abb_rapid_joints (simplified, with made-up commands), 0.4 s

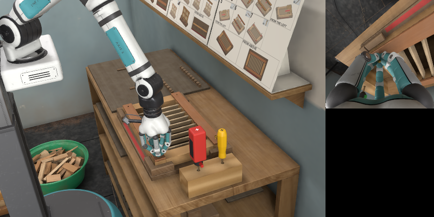R joints 50 49 102 -1 28 -49, 404 -408 77, 1 -3 -100, 100 0 1, 0, tips 0 -8 146, 7 -2 145, 3 6 145, -5 6 146, -9 -2 146. Torso joints 752. Base. Camera 105 -1463 882, 26 83 -50, 94 -34 -8
MoveAbsJ [49.7,48.8,101.7,-1.0,27.5,-48.9], v10, fine, tool0;
g_MoveTo 0.0;
Set_thumb [0.0,-8.2,145.8];
Set_index [6.8,-1.8,145.2];
Set_middle [3.0,5.7,145.3];
Set_ring [-4.6,6.0,146.2];
Set_little [-8.7,-1.7,145.6];
Set_torso [752.0];
Set_base [0.0,0.0,0.0];

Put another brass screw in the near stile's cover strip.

g_MoveTo 2.0;
Set_thumb [0.0,-10.5,145.1];
Set_index [9.2,-2.1,144.7];
Set_middle [3.9,6.9,144.8];
Set_ring [-6.1,7.3,145.6];
Set_little [-10.8,-2.0,145.1];
Set_base [0.0,0.2,0.0];
